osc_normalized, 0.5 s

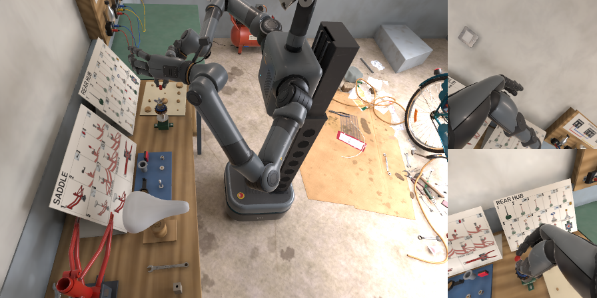R 572 -25 1045, 17 68 -71, 87 -44 -22, 0, tips 15 34 123, 24 57 125, 6 44 68, -13 41 61. L 548 169 1320, 39 -91 -16, -92 -38 -9, 96, tips 17 13 122, 29 -106 123, 6 -107 125, -18 -107 121. Base. Camera 416 870 1754, -10 -60 -79, -99 7 7

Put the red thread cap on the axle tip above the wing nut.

[0.042, 0.040, -0.095, 0.031, 0.023, -0.543, 1.00, 0.000, 0.000, 0.000, 0.000, 0.000, 0.000, 0.000, 0.000, 0.000, 0.000, 0.000, 0.000, 0.000, 0.000, 0.000, 0.000, 0.000, 0.000, -1.00, 0.000, 0.000, 0.000, 0.000, 0.000, 0.000, 0.000, 0.000, 0.000, 0.000, 0.000, 0.000, 0.000, 0.000, 0.000]
